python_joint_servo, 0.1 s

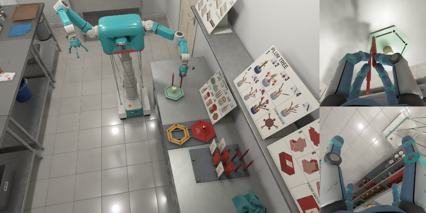R joints 12 144 0 118 -36 78 109, 293 -386 1284, 0 0 -100, 0 100 0, 126, tips 0 -73 123, 72 0 123, 0 72 123, -72 0 123. L joints 59 68 -49 66 -96 93 33, 521 509 1061, 0 -2 -100, 91 42 -1, 17, tips 0 14 123, 15 0 123, 0 -16 122, -15 0 123. Torso joints 561. Base. Camera 1835 59 2451, -58 10 -81, 17 98 0
right.servo_j([0.204, 2.519, -0.006, 2.057, -0.621, 1.361, 1.907])
right.gripper.move(0.126)
right.move_thumb(0.000, -0.073, 0.123)
right.move_index(0.072, 0.000, 0.123)
right.move_middle(0.000, 0.072, 0.123)
right.move_ring(-0.072, 0.000, 0.123)
left.servo_j([1.025, 1.184, -0.862, 1.143, -1.669, 1.621, 0.580])
left.gripper.move(0.017)
left.move_thumb(0.000, 0.014, 0.123)
left.move_index(0.015, 0.000, 0.123)
left.move_middle(0.000, -0.016, 0.122)
left.move_ring(-0.015, 0.000, 0.123)
torso.move(0.561)
base.move(0.000, 0.000, 0.000)

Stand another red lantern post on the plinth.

right.servo_j([0.204, 2.520, -0.004, 2.058, -0.620, 1.361, 1.908])
left.servo_j([1.027, 1.275, -0.836, 1.182, -1.631, 1.663, 0.540])
left.gripper.move(0.026)
left.move_thumb(0.000, 0.019, 0.123)
left.move_index(0.019, 0.000, 0.123)
left.move_middle(0.000, -0.019, 0.122)
left.move_ring(-0.019, 0.000, 0.123)
